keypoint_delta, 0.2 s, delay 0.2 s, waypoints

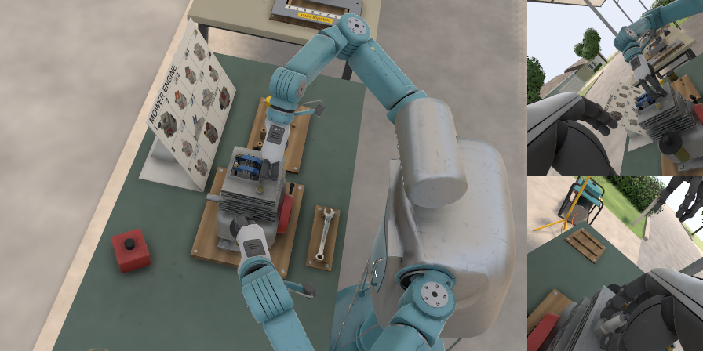R 123 1155 851, 0 100 0, -31 0 -95, 10, tips 11 34 123, 26 60 126, 4 57 123. L 61 1042 565, -8 94 33, 22 34 -91, 82, tips 15 2 125, 21 -96 126, 4 -96 125. Base. Camera 2169, 7 81 58, 100 -9 0

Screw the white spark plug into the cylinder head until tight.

R502499498504501508499501494t498497500i499503500m500507501 L501500501500500499500500499t500500500i500500500m500499500 B500500500
